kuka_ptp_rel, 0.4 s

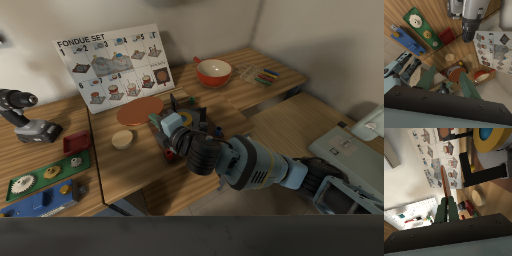R joints 68 17 -73 118 -6 -53 147, 470 116 157, 70 69 -17, -13 -12 -98, 5. L joints 98 80 -40 86 -69 112 89, 410 504 333, 20 -42 -88, 92 -23 32, 58. Torso joints 462. Base. Camera 155 0 494, 63 0 -77, -1 -100 0

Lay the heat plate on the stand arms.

R: PTP_REL {A1 -7.51, A2 11.90, A3 8.09, A4 5.85, A5 -4.14, A6 8.58, A7 0.68}
R: GRIP(0.0)
L: PTP_REL {A1 -0.11, A2 0.05, A3 -0.04, A4 -0.01, A5 0.02, A6 -0.08, A7 -0.09}
